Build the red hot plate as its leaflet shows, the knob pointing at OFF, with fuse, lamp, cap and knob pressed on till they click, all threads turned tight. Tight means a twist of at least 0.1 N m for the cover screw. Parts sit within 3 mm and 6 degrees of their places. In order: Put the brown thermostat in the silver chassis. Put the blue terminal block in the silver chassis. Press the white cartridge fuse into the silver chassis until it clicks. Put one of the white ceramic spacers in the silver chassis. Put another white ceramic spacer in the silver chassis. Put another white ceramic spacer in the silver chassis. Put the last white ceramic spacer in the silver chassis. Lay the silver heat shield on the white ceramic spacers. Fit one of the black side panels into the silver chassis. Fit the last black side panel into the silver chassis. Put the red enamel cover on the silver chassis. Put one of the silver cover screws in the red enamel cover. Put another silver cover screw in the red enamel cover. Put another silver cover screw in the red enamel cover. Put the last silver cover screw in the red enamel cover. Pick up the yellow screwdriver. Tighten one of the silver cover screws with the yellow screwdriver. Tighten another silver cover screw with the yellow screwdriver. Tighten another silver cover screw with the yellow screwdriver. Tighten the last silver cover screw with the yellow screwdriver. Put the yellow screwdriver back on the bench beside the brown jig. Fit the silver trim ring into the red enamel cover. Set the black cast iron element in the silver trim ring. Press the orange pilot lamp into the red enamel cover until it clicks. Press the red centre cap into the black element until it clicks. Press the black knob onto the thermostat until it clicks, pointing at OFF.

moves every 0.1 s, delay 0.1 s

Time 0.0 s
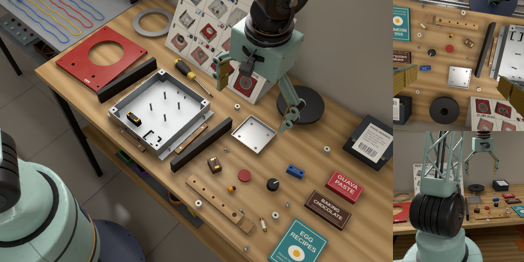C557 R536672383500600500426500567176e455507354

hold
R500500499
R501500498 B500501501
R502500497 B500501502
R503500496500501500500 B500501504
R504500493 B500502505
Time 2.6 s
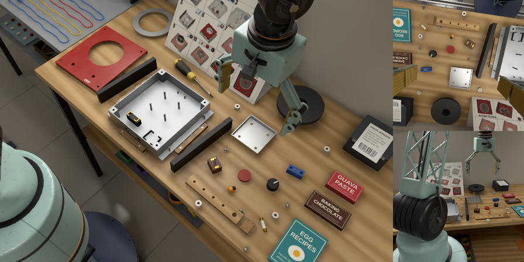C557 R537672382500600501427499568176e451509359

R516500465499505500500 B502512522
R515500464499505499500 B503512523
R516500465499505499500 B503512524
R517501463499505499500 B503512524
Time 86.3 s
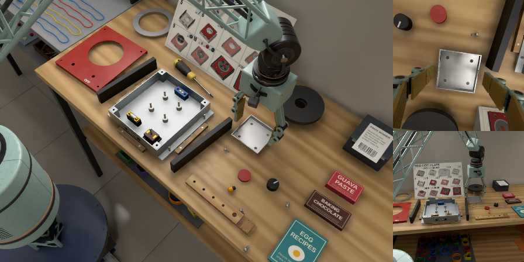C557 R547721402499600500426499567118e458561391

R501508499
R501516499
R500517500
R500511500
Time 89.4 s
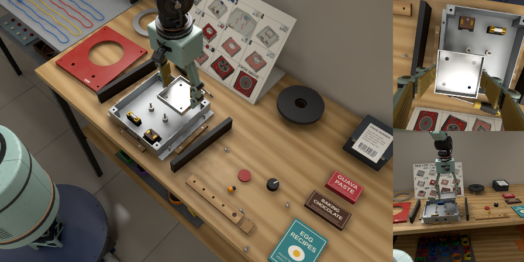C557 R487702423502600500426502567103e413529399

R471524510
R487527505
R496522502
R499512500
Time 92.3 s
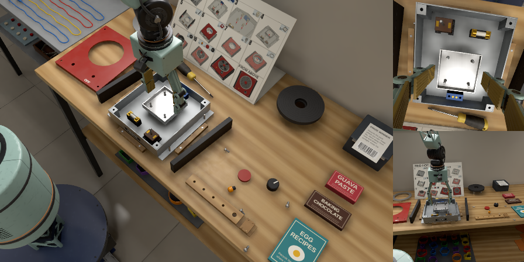C557 R477714426501600501426500567112e415531404

R497489503500500500460
R490480508500501500460
R474483521500502500460
R460495533499503500460
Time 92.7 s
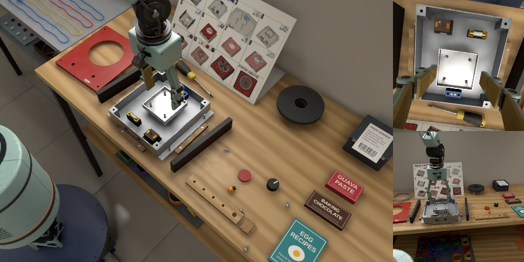C557 R475710428501600501427500568098e411529403

R452500539499504501460
R450500540500504501461
R452500539501504502500
R456502535501504502500
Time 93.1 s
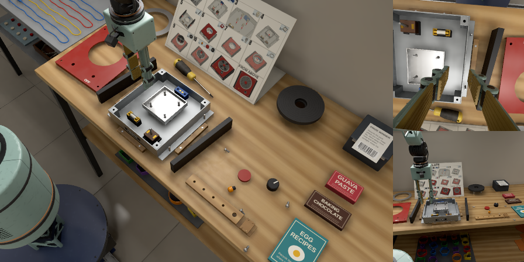C557 R456708444502600499430502572040e398525411

R470507524
R483510513502501503500
R494508504
R498503501
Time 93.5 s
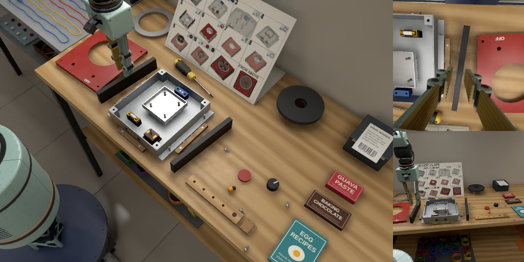C557 R443710455503600498433503574030e393525419

hold
hold
R500509500
R501516499
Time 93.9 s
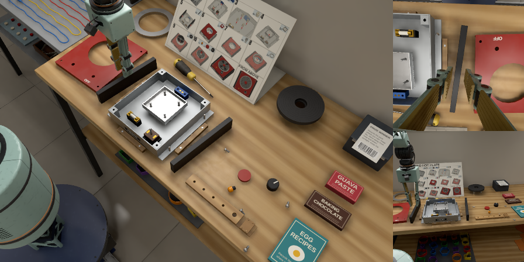C557 R442711455500600500433501575030e394525418

R501516500
R500511500
R500506500
hold
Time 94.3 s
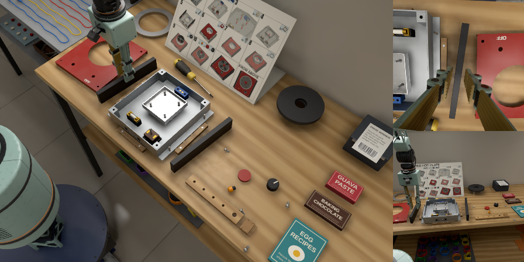C557 R442718455500600500433500575030e399528422

hold
hold
R500500500500500500478
hold
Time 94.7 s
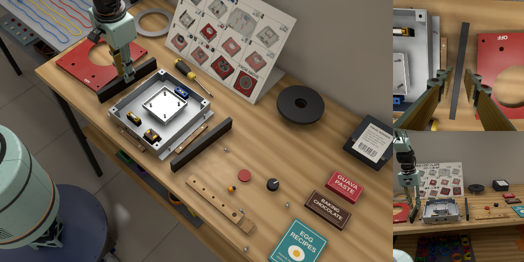C557 R442718455500600500433500575030e400529422

hold
hold
hold
hold
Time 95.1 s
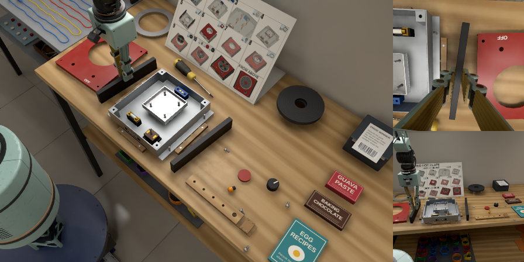C557 R442718455500600500433500575015e400529422

hold
hold
R501488498
R503477494500499500500
R510475481500496500500
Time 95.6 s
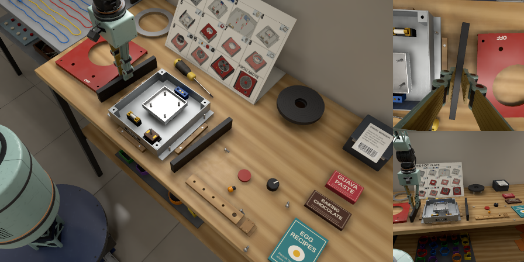C557 R443715455500600500433500574015e398528421

R518482470500493500500
R517490470500494501500
R512496478499496500500
R506500488497498499500
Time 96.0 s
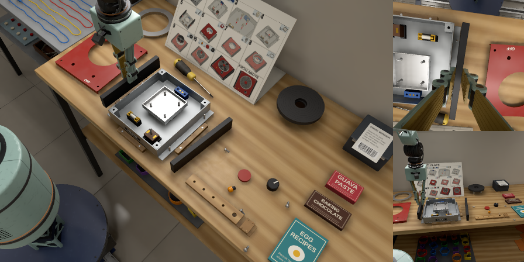C557 R448708445499600502428498569015e395524410

hold
hold
hold
hold
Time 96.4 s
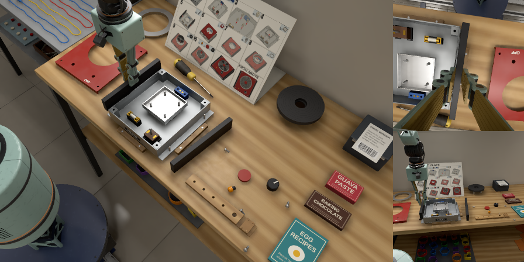C557 R450708442500600499427500568015e395524409

R500504500
R501508500
R501512501
R500512500
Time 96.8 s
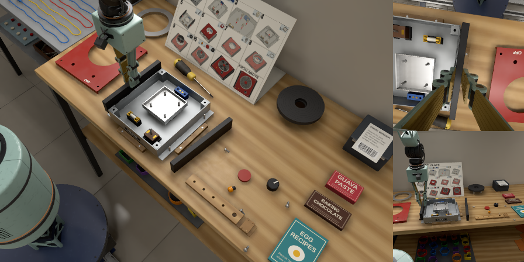C557 R450710442500600500426500568015e397524410

R500512500
R500510500
R500505500
hold
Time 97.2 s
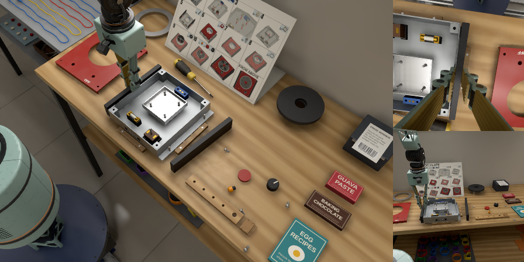C557 R450715442500600500426500568015e402527413

hold
hold
R500501500500500500515
hold
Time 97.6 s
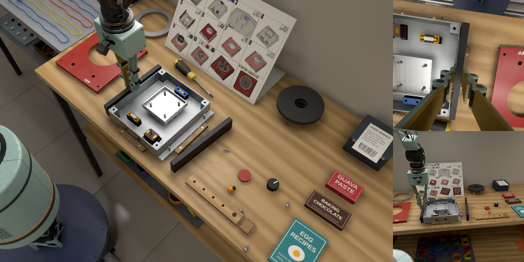C557 R450715442500600500426500568015e401527413

hold
hold
R500498500
R500488499
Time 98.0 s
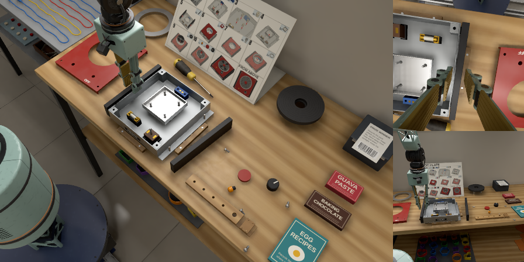C557 R450715442500600500426500568030e402527413

R504478496
R517477485
R531483473500502500500
R540491464
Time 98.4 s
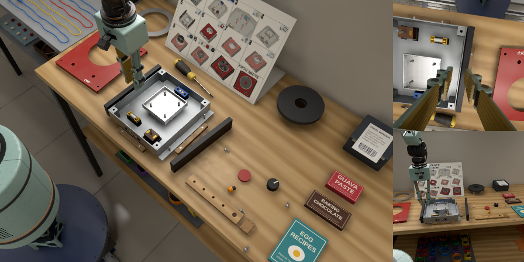C557 R455707437500600500427500568030e397524408

R544497461500502500500
R547502459499503500500
R546501459498503499500
R546501459498502498500
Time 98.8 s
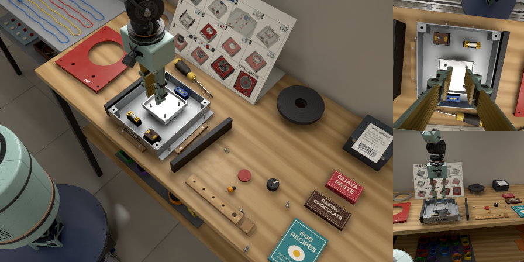C557 R473705420498600502429497571030e406526398

R546501459498502498500
R546501458498503498500
R545501459497503498500
R542504461497502498500
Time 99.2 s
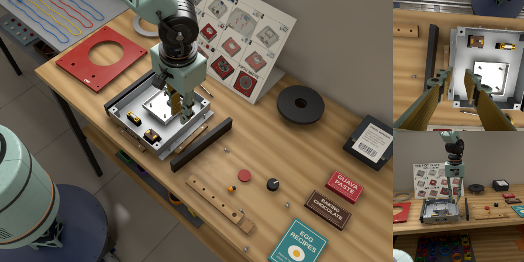C557 R493705402498600502432497573030e417530390

R537508467498502498500
R523514480
R509517492
R502512499
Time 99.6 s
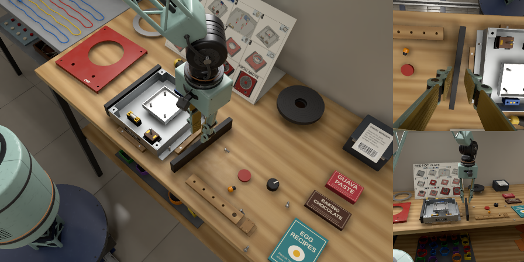C557 R505708391498600502434497575030e428536383

R500504500
R499500500
hold
hold
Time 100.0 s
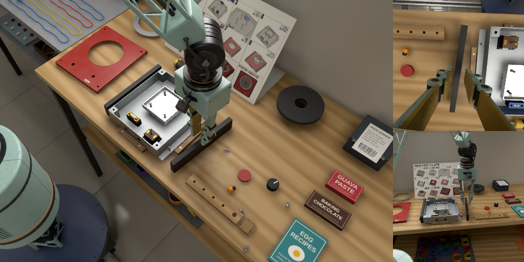C557 R505712390500600500433500575030e429537384

hold
R501508500
R501515500
R501516500
R499512499
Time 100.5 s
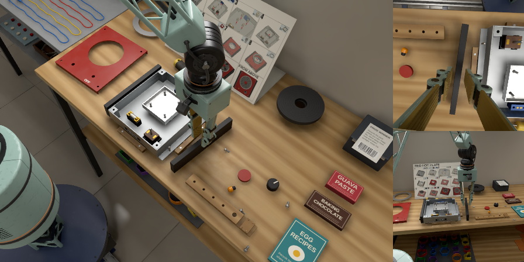C557 R506715390500600500433500575030e432539384

R500506499
hold
hold
hold
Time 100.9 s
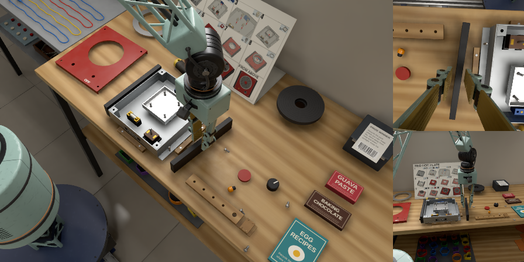C557 R506718390500600500433500575030e434540384

R500500501500500500478
hold
R500500500
hold
hold
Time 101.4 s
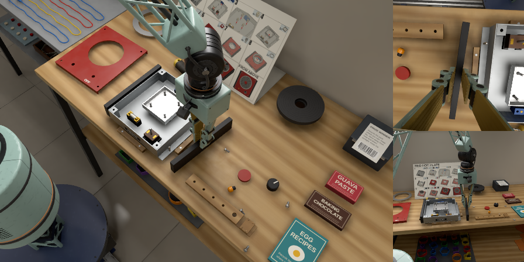C557 R506718390500600500433500575015e434540384

hold
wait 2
R498488501
R495476504500499500500
R484474515500496500500
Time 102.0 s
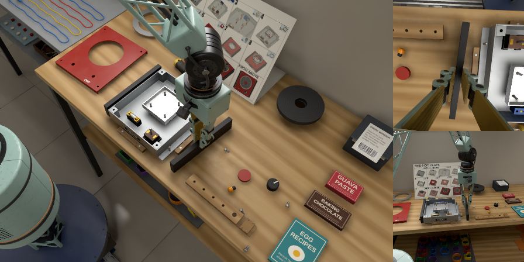C557 R506717390500600500434500575015e432539384

R474483525500493500500
R473490525500493501500
R481495518500495501500
R491500509
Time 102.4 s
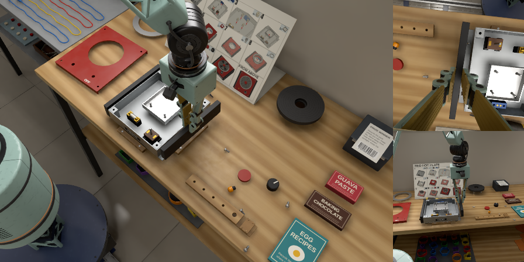C557 R496708399502600499428502569015e421532388

hold
hold
hold
R500503500
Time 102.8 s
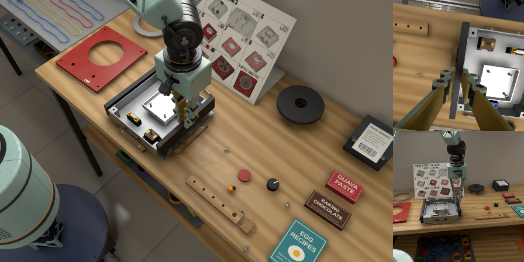C557 R494708401500600500426500567015e420532389

R500507500
R500512500
R500514500501500499500
R500513500
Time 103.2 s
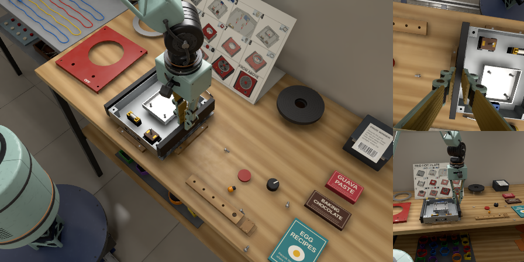C557 R494711401500600500426500568015e423533390

R500509500
R500504500
hold
R500501500
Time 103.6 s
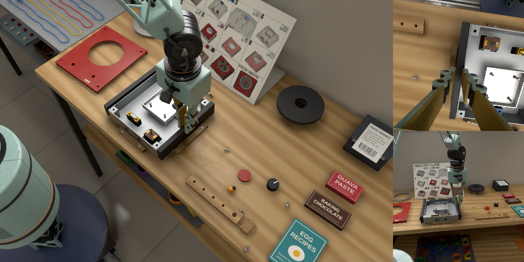C557 R494715401500600501426500568015e425535390

R500501500500500500500
hold
hold
R500501500500500500510
R500501500500500500509
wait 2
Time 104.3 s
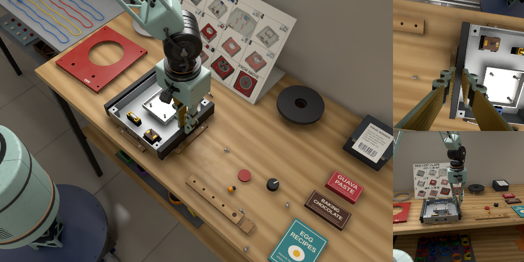C557 R494715401501600501426500568017e425535390

R500499500
R500493500
R500487500
R500490500
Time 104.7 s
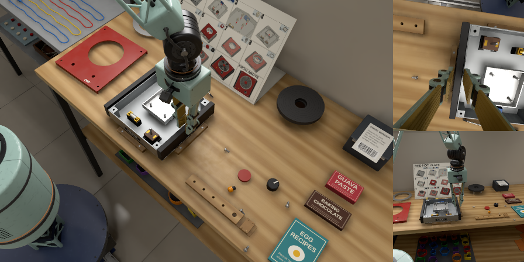C557 R494714401501600501426500568024e424534390

hold
hold
hold
R497488502500501500540
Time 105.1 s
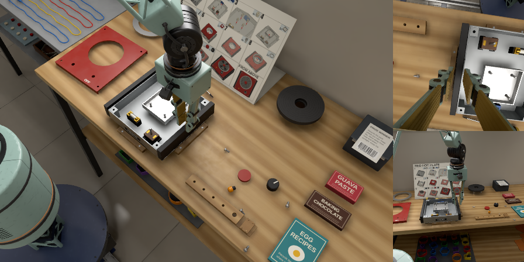C557 R494712401501600501426500568024e423533390

R491478507500504500540
R475481518500511500540
R461494530500518500540
R451499536500523501540
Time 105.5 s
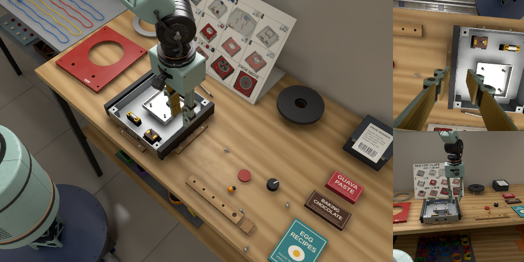C557 R489705405501600501432500573047e415529391

R448499537500524501537
R449500538501524501500
R448500538501523502500
R448500537502523502500
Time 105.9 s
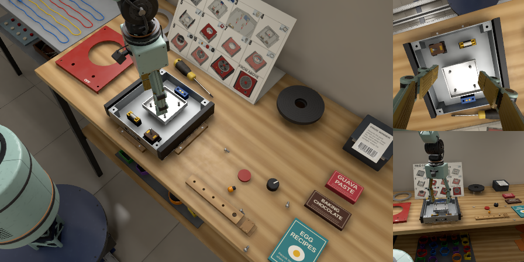C557 R471705419502600499458502591097e402524399

R448501538502524502500
R448500538502524503500
R448500538502523503500
R450500536503522503500
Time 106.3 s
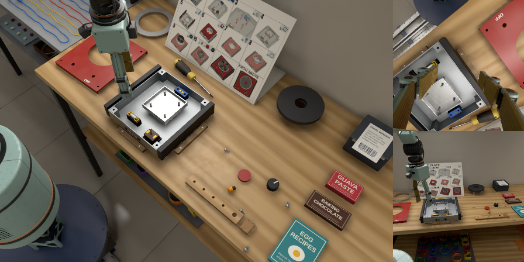C557 R449705436503600498494502600098e389521407

R451501534503522503500
R453501534503522503500
R452501535503521503500
R453502534503521503500
